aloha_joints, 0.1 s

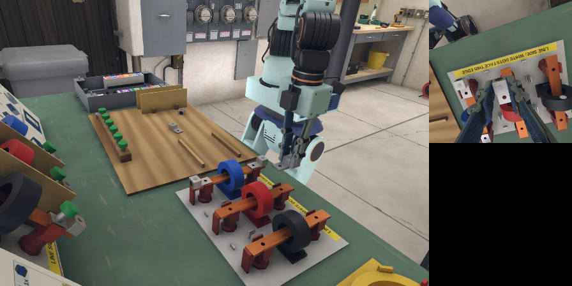R joints -46 25 4 110 -3 46 55, 325 345 138, 0 -1 -100, 5 100 -1, 24. Torso joints 412. Base. Camera 816 727 491, -50 -72 -48, -83 55 5
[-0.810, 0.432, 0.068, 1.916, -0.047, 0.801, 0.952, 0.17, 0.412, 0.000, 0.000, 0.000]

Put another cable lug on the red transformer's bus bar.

[-0.830, 0.498, 0.071, 1.916, -0.054, 0.732, 0.970, 0.00, 0.412, 0.000, 0.000, 0.000]
